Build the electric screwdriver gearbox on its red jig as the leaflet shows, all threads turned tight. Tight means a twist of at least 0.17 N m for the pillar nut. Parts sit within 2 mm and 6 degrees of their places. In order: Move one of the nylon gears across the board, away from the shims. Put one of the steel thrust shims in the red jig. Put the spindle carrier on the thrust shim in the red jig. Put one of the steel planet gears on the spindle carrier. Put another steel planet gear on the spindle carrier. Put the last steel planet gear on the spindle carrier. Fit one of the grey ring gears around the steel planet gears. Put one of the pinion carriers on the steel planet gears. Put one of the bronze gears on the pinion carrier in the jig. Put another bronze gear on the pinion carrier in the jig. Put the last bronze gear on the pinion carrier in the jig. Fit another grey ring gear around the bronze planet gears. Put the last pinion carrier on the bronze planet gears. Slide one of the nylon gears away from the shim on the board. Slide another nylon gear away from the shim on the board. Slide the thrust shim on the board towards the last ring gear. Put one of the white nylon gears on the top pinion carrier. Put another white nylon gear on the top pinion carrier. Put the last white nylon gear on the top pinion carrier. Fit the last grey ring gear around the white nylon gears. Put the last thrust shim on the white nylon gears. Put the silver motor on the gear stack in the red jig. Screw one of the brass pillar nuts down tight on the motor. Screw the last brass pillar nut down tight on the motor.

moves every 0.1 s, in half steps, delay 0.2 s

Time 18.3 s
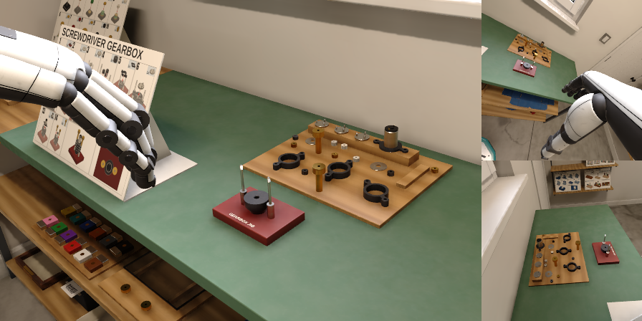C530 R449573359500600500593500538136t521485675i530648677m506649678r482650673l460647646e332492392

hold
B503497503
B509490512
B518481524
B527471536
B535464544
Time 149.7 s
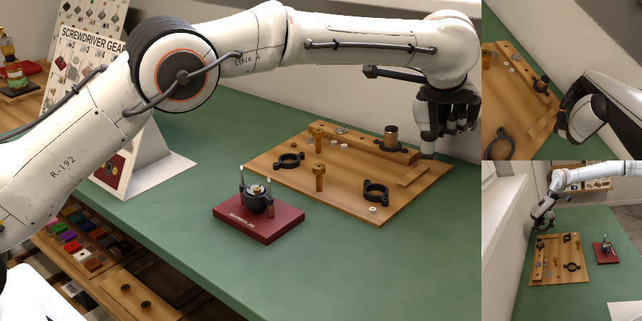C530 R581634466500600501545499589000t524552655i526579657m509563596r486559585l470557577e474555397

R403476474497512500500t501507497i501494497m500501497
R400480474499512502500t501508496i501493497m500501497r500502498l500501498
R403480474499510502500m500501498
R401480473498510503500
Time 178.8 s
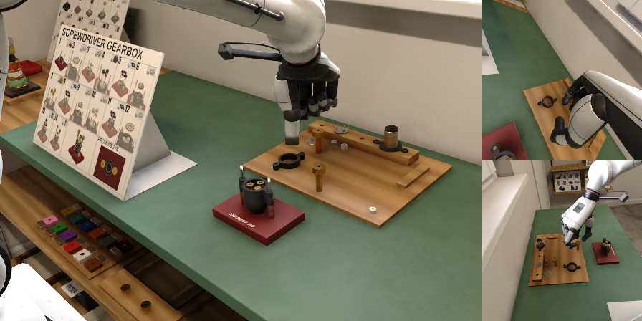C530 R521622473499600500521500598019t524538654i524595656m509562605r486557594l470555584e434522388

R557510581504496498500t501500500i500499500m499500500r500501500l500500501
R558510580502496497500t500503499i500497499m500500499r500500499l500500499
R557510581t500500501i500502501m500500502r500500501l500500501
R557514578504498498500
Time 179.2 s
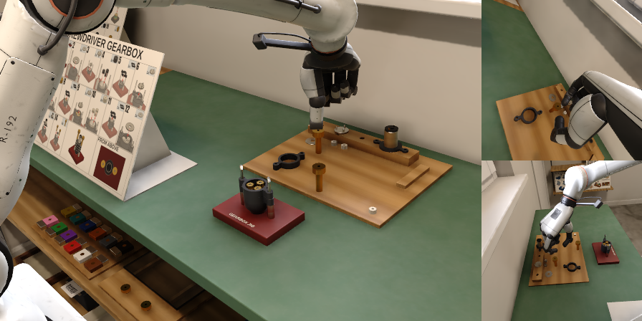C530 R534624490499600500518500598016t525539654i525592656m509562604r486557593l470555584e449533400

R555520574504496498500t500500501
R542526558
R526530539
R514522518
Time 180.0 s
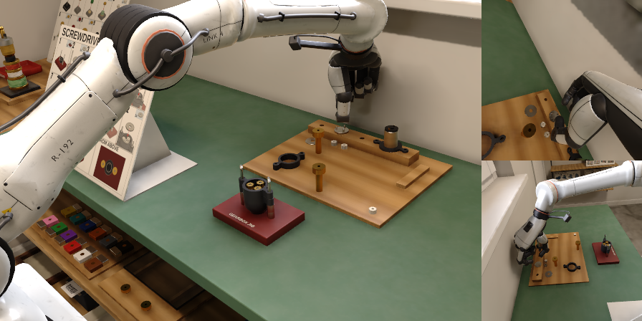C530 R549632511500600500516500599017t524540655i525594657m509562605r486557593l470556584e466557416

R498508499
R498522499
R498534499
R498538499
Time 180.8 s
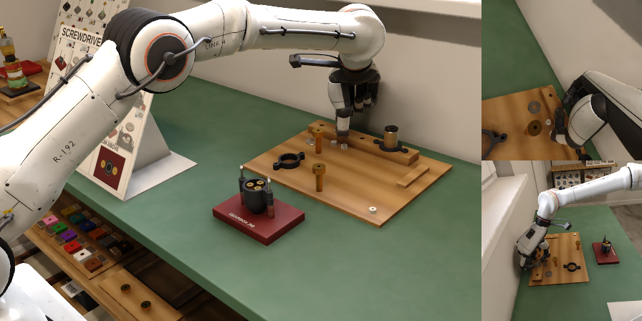C530 R549641511500600501516499599017t524540655i525594657m509562605r486557593l470556584e466559417

hold
Rt500503500i500497500
Rt500506500i500495500
Ri500495500
Rt500499499i500495500
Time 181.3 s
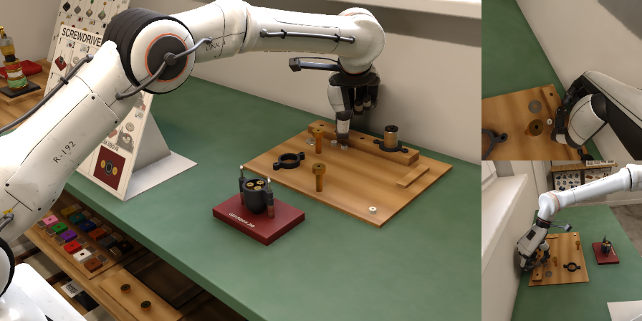C530 R549642511500600501516499599014t524541655i525592657m509562605r486557593l470556584e466559417

Rt500498499i500495500
Rt500500499i500498499
Rt501505498i501498498m500500496r500500496l501500497
Rl501501496
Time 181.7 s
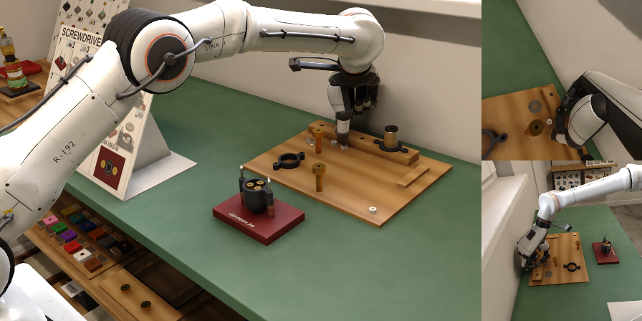C530 R549642511500600501516499599012t524541655i525588657m509562605r486557593l470556584e466559417

R500496497t501506498i501496498m500500495r500500496
R500490497i500495499m500500495r500500496l501501496
R498482499t500504499i500497499r500500496
R498476499t500503499i500497499m500500496r500501496l500501497
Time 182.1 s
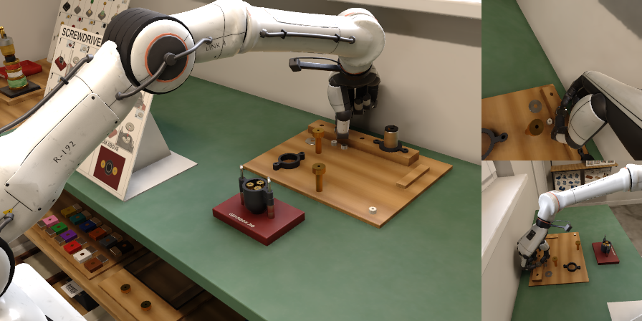C530 R549642511500600501516499599012t525542654i525588656m509562600r486557589l470557580e466559417

R498476499m500501497
R501470498m500501499
R500468500r499501500
R498478499
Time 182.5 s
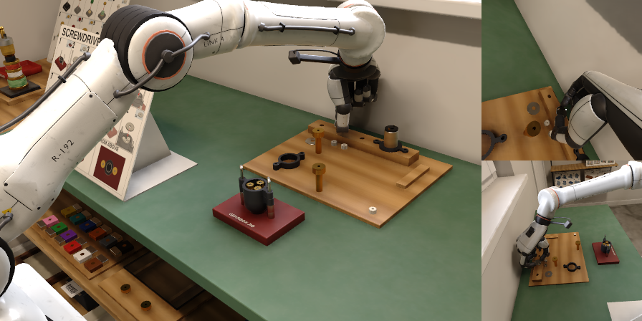C530 R549637511500600501516499599012t524542655i525588657m509562595r486558585l470558577e466558416

R498492499500498500500
hold
hold
hold
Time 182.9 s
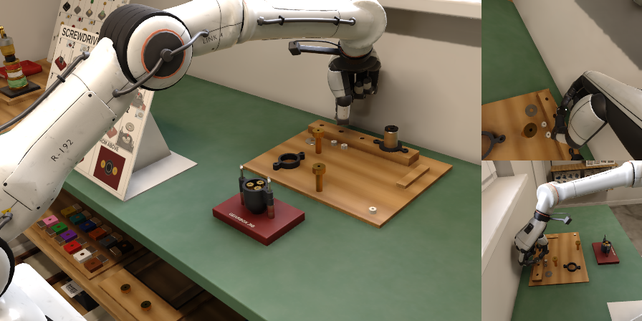C530 R549634511500600501515499599012t524542655i525588657m509563596r486559585l470558577e466557416

hold
R498498496m500499501r500500501l501499501
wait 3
R487482483
R475466467
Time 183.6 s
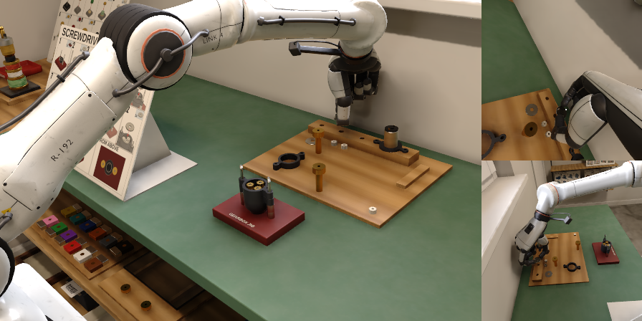C530 R549634510500600501515499599012t524542655i525588657m509562596r486558586l470557578e466557416

R458458442
R445468426
R440474416i501496498m500501499r500501499l500500499
R436478414499500502500t500504499m500501498r500501498l500501498
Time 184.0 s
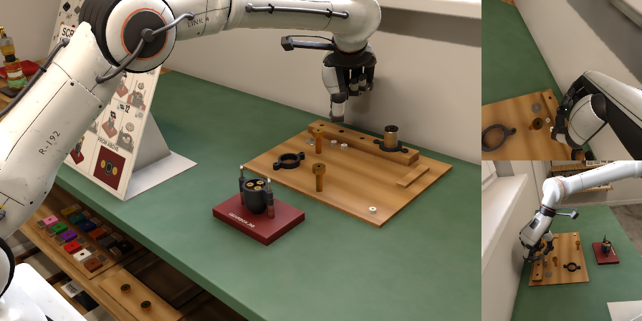C530 R544629504501600501515499599012t524542655i525588657m509562596r486558586l470557578e460547411

R436482414i501495498m500501497r500501497l500501497
R438482412t501505499m500500496r499501496
R438482415m500501496l500501497
R438484415498500503500m500501497r500501497
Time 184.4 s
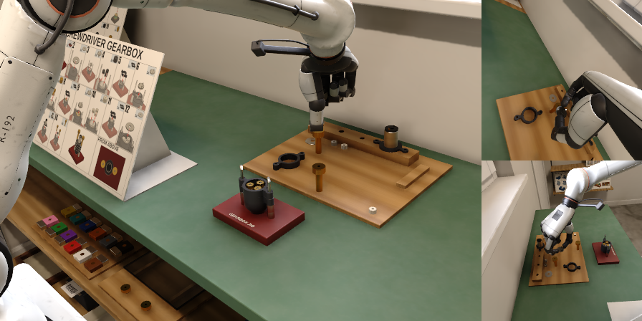C530 R530624486501600502516497599012t524542655i525588656m509563594r486559584l469558576e446530398

R436484414m500501498r500502498l500501498
R436482411
R436484414
R441488418
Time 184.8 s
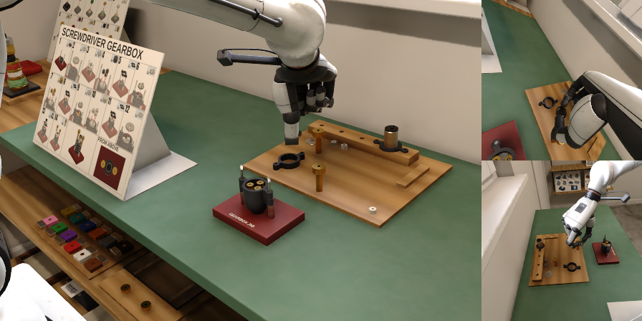C530 R517621468501600503516497599013t525542655i525588656m509564590r486560580l469559573e432521386

R443494419
R449502428
R464518451
R482532474
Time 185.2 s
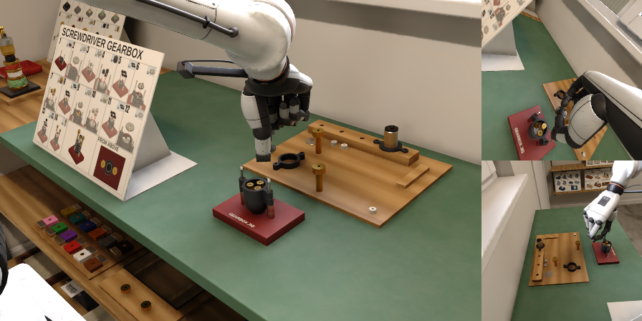C530 R504619450502600503516497599013t525542655i525588656m509564590r486561580l469559572e415516376

R494540491
R500540497t500504498i501497498l501500501
R500524500t499503499i500497499m500499503r500499502l501499502
Rt500503499m500499504r500498504l501498503
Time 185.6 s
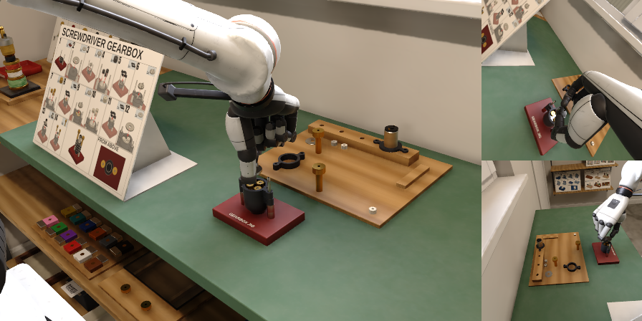C530 R498624443501600502516498599013t525542655i525588656m509564590r486561580l469559572e412516374

R498498499m500499505l501499503
Rr500499503l501499503
hold
R500500500
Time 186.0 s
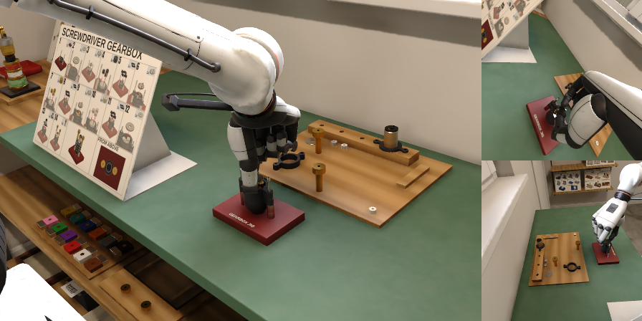C530 R498628443500600501516499599012t524542655i525588657m509563593r486560583l469558575e414516375

R502502501
R503506500m500500501r500500501
R501508498
R498510499
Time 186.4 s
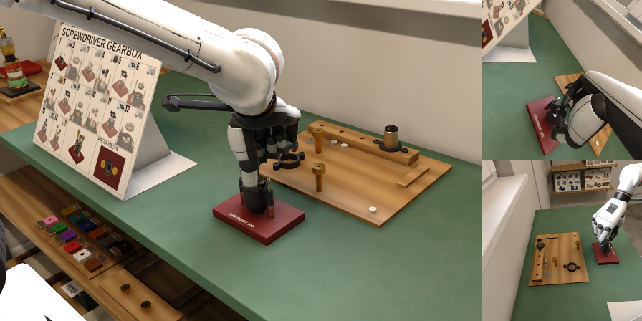C530 R499629443500600501516499599012t524542655i525588657m509563595r486559585l470557577e414516375

R498510499
hold
hold
hold
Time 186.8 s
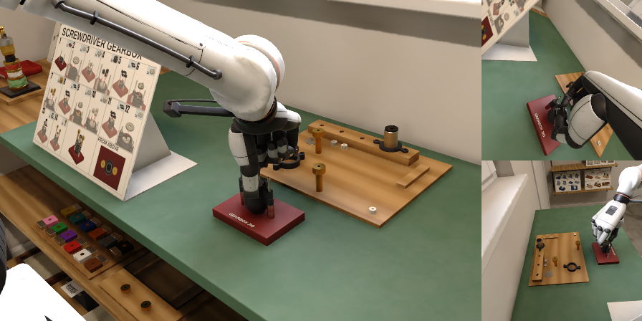C530 R499631443500600501516499599012t524542655i525588657m509563596r486559586l470557577e415516375

hold
hold
R500502500
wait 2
Rt500502499i500498499
Rt500501500i500499500
Rt500499500i500501500
Rt500498500i500502500
Rt500497500i500503500
hold
Rt500497500i499503500
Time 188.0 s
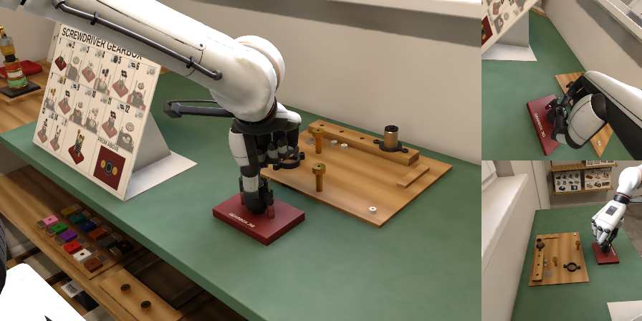C530 R499631443500600501516499599013t524541655i525588656m509563596r486559586l470557577e416516375

Ri499502501
R498496499t500498501
R498478499497502500500t500498501
R502458501t500500501
R510448507496500499500t500502500i500501500m500499504r500500503l500499502
